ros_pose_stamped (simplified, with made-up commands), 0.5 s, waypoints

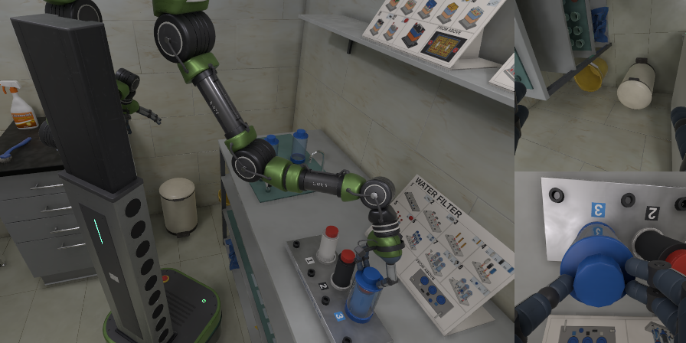R 31 -832 202, 1 4 -100, 59 81 4, 46, tips 0 -32 145, 12 31 146, -12 30 146. L 300 255 237, 41 -17 -90, -51 78 -37, 126, tips 0 75 145, 12 -74 147, -12 -74 147. Base. Camera -601 -806 883, 74 38 -56, 48 -88 4
right_pose: {position: {x: 0.0310, y: -0.8319, z: 0.2021}, orientation: {x: -0.310, y: -0.950, z: -0.022, w: 0.003}}
right_gripper: {position: 0.0458}
right_thumb: {thumb_x: 0.0000, thumb_y: -0.0324, thumb_z: 0.1450}
right_index: {index_x: 0.0115, index_y: 0.0307, index_z: 0.1461}
right_middle: {middle_x: -0.0115, middle_y: 0.0303, middle_z: 0.1459}
left_pose: {position: {x: 0.3002, y: 0.2546, z: 0.2367}, orientation: {x: -0.300, y: 0.927, z: -0.146, w: 0.172}}
left_gripper: {position: 0.1261}
left_thumb: {thumb_x: 0.0000, thumb_y: 0.0752, thumb_z: 0.1454}
left_index: {index_x: 0.0115, index_y: -0.0741, index_z: 0.1465}
left_middle: {middle_x: -0.0115, middle_y: -0.0741, middle_z: 0.1465}
base: {forward: 0.0000, left: 0.0000, turn_left: 0.000}

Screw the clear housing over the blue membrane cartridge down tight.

right_pose: {position: {x: 0.0295, y: -0.8333, z: 0.2021}, orientation: {x: -0.152, y: -0.988, z: -0.014, w: 0.005}}
right_gripper: {position: 0.0474}
right_index: {index_x: 0.0115, index_y: 0.0314, index_z: 0.1461}
right_middle: {middle_x: -0.0115, middle_y: 0.0315, middle_z: 0.1459}
left_pose: {position: {x: 0.3000, y: 0.2544, z: 0.2367}, orientation: {x: -0.300, y: 0.927, z: -0.146, w: 0.171}}
base: {forward: -0.0001, left: 0.0000, turn_left: 0.000}
